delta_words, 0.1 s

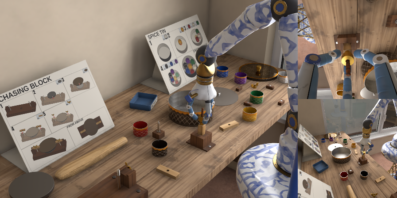R 189 818 1356, -1 100 1, -27 -1 96, 32, tips 0 -24 147, 21 13 147, -21 12 146. Base. Camera 941, -1 48 88, 100 1 0

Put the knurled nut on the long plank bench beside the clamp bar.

R right 0 cw 30 close 1t500500500i500500500m500500500 B500500500
